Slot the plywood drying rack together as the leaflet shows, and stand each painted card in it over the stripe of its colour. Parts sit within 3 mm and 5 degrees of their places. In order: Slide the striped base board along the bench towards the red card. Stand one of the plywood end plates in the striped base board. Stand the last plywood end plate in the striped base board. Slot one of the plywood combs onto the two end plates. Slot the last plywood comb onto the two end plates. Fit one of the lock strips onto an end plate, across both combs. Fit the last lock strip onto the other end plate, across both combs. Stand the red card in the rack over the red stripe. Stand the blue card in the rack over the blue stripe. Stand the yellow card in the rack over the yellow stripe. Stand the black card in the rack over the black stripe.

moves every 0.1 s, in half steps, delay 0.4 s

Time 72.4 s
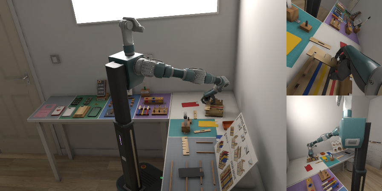C527 R601765695496600493405498532020t516522607i517570609m507545563r490543556l478542551e571680650

Rt500498500i500502500
Rt500497500i500503500
Rt500497500i500503500
Rt499494501i499507499m500499503r500498502l500499501
Rt499496500m500499507r500499504l500499503
Rt500497500i499504499m500498507r500497505l501497504
Rm500500506r500499506l501499505
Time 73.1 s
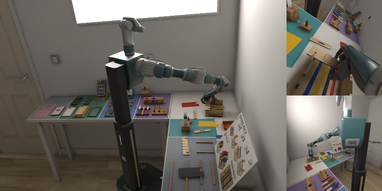C527 R601766694496600493405498532023t516521607i517572609m507545563r490543556l478542551e571680650

R496492502i500499500m500500505
R493480502500500497500r500500504l500500503
R487470502497500489500
R477472504492498473500r500500502l500500502
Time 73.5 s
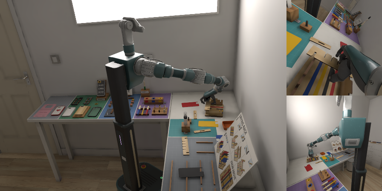C527 R601766695496600493405498532030t515516607i516579608m507543569r490541559l478540554e571680650

R468480508489498459500
R462486511486498451500r500500501
R459492511484498444500
R459498511484496438500
